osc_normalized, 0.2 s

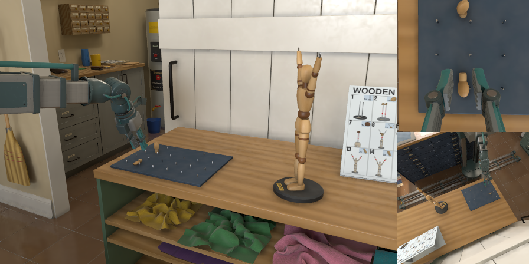R 678 -168 75, 44 2 -90, 5 -100 0, 24. Base. Camera -230 -880 474, 84 45 -30, 46 -89 -2

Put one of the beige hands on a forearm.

[0.000, 0.000, -0.023, 0.000, 0.000, 0.000, 0.49, 0.000, 0.000, 0.000]
